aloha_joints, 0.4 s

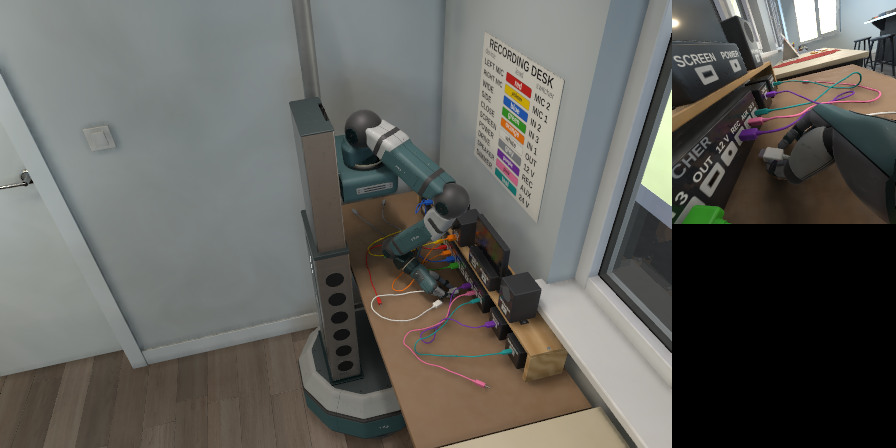R joints 56 107 117 -107 68, 265 -235 11, 81 -20 -56, -23 -97 0, 12, tips 17 27 124, 15 64 124, 7 45 63. Torso joints 773. Base. Camera -246 -1338 1219, 11 79 -60, 97 -21 -9
[0.973, 1.859, 2.035, -1.866, 1.187, 0.13, 0.017, 0.027, 0.124, 0.015, 0.064, 0.124, 0.007, 0.045, 0.063, 0.773, 0.000, 0.000, 0.000]

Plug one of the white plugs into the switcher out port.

[0.973, 1.861, 2.032, -1.863, 1.187, 0.05, 0.015, 0.033, 0.124, 0.015, 0.059, 0.125, 0.006, 0.044, 0.075, 0.773, 0.000, 0.000, 0.000]
